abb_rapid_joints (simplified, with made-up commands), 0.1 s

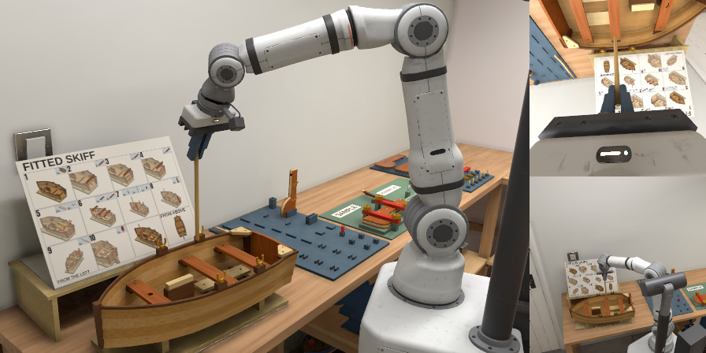R joints -19 7 101 -22 54 52, 575 108 390, 41 -17 -90, 39 92 0, 8. Torso joints 528. Camera 46 1097 698, 33 -89 -30, -93 -36 4
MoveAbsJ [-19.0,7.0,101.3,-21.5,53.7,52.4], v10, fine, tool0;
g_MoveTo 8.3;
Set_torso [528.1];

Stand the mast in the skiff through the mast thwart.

MoveAbsJ [-25.3,10.7,96.7,-23.2,56.7,58.7], v400, fine, tool0;
g_MoveTo 0.2;
